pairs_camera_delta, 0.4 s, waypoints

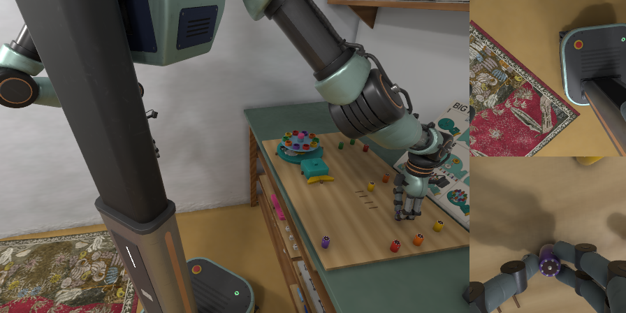R 493 164 754, 4 84 54, -11 54 -84, 11, tips 0 -15 145, 12 13 147, -12 13 147. L -351 -34 1004, 4 84 54, 75 33 -57, 126, tips 0 75 145, 12 -74 147, -12 -74 147. Base. Camera 608, -4 -84 -54

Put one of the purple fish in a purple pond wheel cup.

R: position x=+0 y=-2 z=-2 grip=-11 thumb thumb_x=+0 thumb_y=+8 thumb_z=-4 index index_x=+0 index_y=-6 index_z=-3 middle middle_x=+0 middle_y=-6 middle_z=-3 | L: position x=+0 y=+0 z=+0 rotation rx=+0.0 ry=+0.0 rz=+0.0 | base forward=+0 left=+0 turn_left=+0.0
